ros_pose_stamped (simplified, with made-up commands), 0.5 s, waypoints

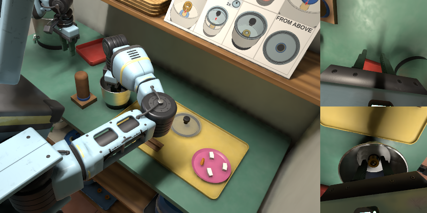R 543 -21 797, 1 0 -100, -89 -45 -1, 39. L 539 257 848, 0 0 -100, 0 100 0, 40. Base. Camera 9 -576 1505, 59 38 -71, 63 -77 12
right_pose: {position: {x: 0.5428, y: -0.0212, z: 0.7966}, orientation: {x: -0.852, y: 0.523, z: -0.006, w: 0.004}}
right_gripper: {position: 0.0391}
left_pose: {position: {x: 0.5388, y: 0.2566, z: 0.8477}, orientation: {x: 0.001, y: 1.000, z: 0.002, w: 0.000}}
left_gripper: {position: 0.0396}
base: {forward: 0.0000, left: 0.0000, turn_left: 0.000}

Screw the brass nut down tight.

right_pose: {position: {x: 0.5426, y: -0.0207, z: 0.7955}, orientation: {x: -1.000, y: -0.020, z: -0.007, w: -0.003}}
left_pose: {position: {x: 0.5390, y: 0.2565, z: 0.8472}, orientation: {x: 0.001, y: 1.000, z: 0.002, w: 0.000}}
base: {forward: 0.0001, left: 0.0000, turn_left: 0.000}
